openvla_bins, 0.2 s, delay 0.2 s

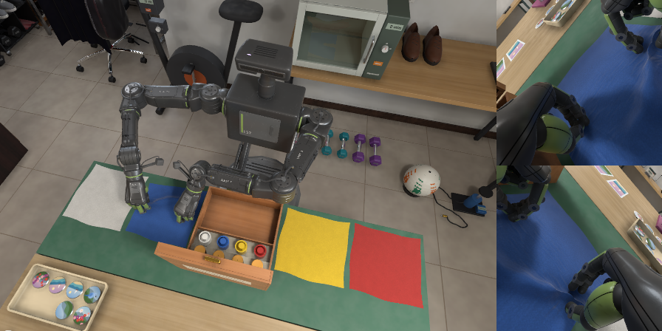R -404 157 1185, -1 55 84, 11 83 -54, 16, tips 16 28 124, 24 57 126, 7 61 125, -10 40 66, -21 39 60. L -243 190 1170, -1 54 84, 56 -69 45, 0, tips 15 -53 118, 23 -56 123, 6 -61 121, -10 -40 63, -21 -40 57. Base. Camera 1864, 1 -54 -84

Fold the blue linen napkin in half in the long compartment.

128 128 128 128 128 128 0 130 142 120 126 120 124 127 121 124 128 128 127 129 127 127 128 128 128 128 128 128 6 128 126 128 128 129 128 128 131 128 128 128 128 128 128 128 128 128 128
